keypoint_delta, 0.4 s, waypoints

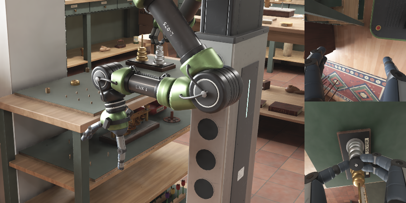R 49 436 2217, -1 100 -1, -61 -2 -79, 19, tips 0 -18 127, 12 18 129, -12 18 129. L -131 573 1267, -31 92 23, 74 39 -55, 126, tips 0 75 145, 12 -74 147, -12 -74 147. Base. Camera 565, 1 31 95, 100 -3 0

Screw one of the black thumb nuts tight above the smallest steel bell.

R500498499503500467503501536t500504499i500497499m500497499 L500500500500500500500500500 B500500500
